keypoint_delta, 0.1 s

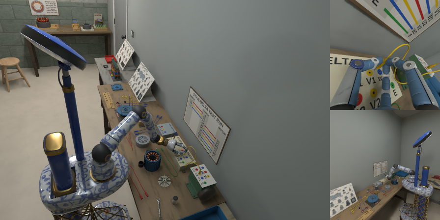R 296 1188 1134, 96 19 -19, -16 -18 -97, 5, tips 0 -14 145, 6 6 143, -5 6 143. Base. Camera 1302, 7 59 80, 99 -11 0

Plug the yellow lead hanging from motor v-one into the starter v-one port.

R500500500499500495501501504t500515493i486489489m512489491
